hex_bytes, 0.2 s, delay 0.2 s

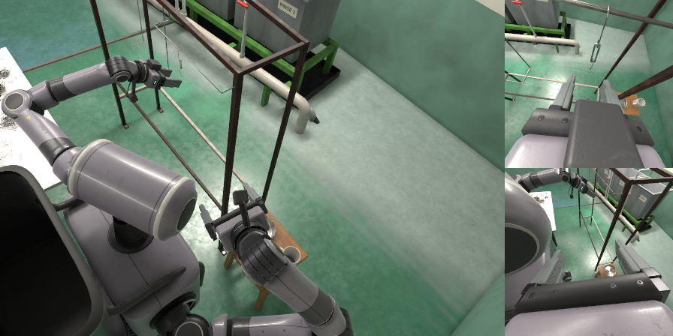R 21 694 403, -31 48 82, 87 -22 45, 94. L -177 875 979, 65 55 53, 63 0 -78, 50. Camera 2037, 9 81 58, 99 -11 0

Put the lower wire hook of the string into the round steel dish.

80080080080080080000081C7F78D5800800800BDF
